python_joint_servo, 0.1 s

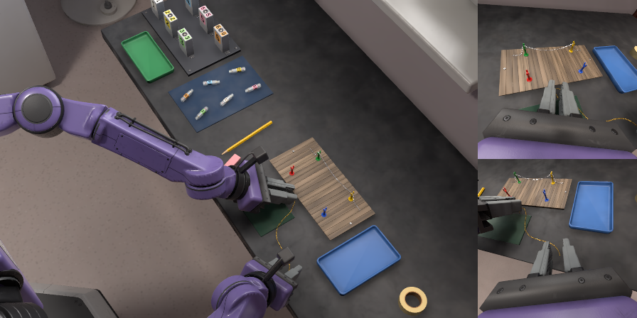R joints 121 93 49 119 57 42 11, 544 -375 790, 71 18 -68, 25 -97 0, 24. L joints 93 -24 63 42 53 41 54, 653 -246 787, 71 -39 -59, -48 -88 0, 13. Torso joints 578. Camera 179 -735 2010, 31 43 -85, 79 -62 -3
right.servo_j([2.114, 1.618, 0.854, 2.073, 0.995, 0.734, 0.185])
right.gripper.move(0.024)
left.servo_j([1.617, -0.412, 1.101, 0.726, 0.923, 0.711, 0.947])
left.gripper.move(0.013)
torso.move(0.578)

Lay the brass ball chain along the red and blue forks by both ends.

right.servo_j([2.097, 1.604, 0.832, 2.065, 0.967, 0.695, 0.233])
left.servo_j([1.577, -0.411, 1.122, 0.710, 0.873, 0.707, 0.950])
